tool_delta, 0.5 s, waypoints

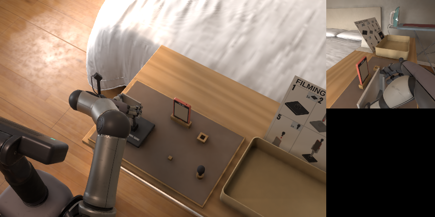R -121 1293 824, 39 66 64, 83 5 -56, 76, tips 12 -6 104, 17 82 105, 3 83 105, -10 76 102. Base. Camera 1513, 0 85 53, 100 0 0

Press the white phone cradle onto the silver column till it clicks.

R490500509500500500485t502546498i500471499m500482499r500500500 B500500500
